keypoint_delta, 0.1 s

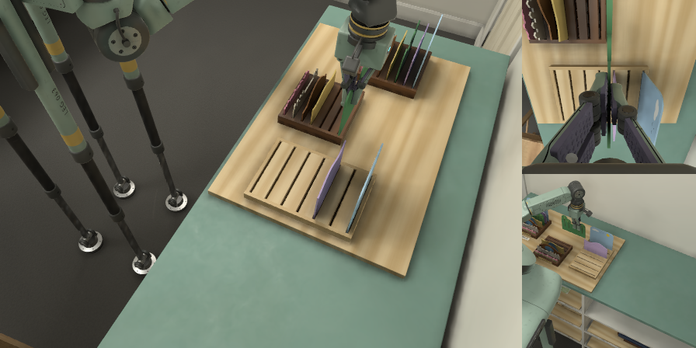R 176 581 587, 1 100 0, 90 -1 -44, 2. Base. Camera 794, 0 82 57, 100 0 0

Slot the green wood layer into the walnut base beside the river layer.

R494512553502501499494501503
